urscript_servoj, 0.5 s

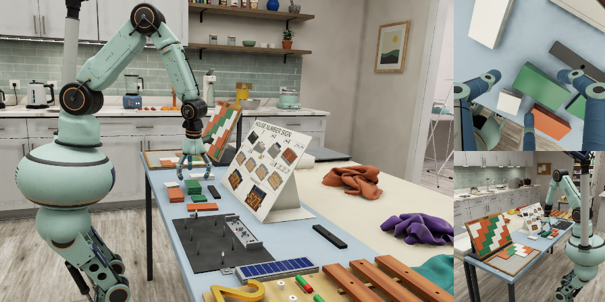R joints 30 30 121 27 28 45, 352 -168 866, 3 16 -99, -14 -98 -16, 92, tips 0 -54 146, 47 27 147, -46 27 147. Torso joints 290. Base. Camera -56 -1372 1232, 41 89 -21, 91 -41 3
servoj([0.5180, 0.5220, 2.1156, 0.4656, 0.4946, 0.7778])
rq_move(90)
set_thumb([0.000, -0.054, 0.146])
set_index([0.047, 0.027, 0.147])
set_middle([-0.046, 0.027, 0.147])
set_torso([0.290])
set_base([0.000, 0.000, 0.0000])

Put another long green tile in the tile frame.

servoj([0.5114, 0.5480, 2.1212, 0.4861, 0.4585, 0.7613])
rq_move(129)
set_thumb([0.000, -0.042, 0.146])
set_index([0.037, 0.021, 0.147])
set_middle([-0.036, 0.021, 0.147])
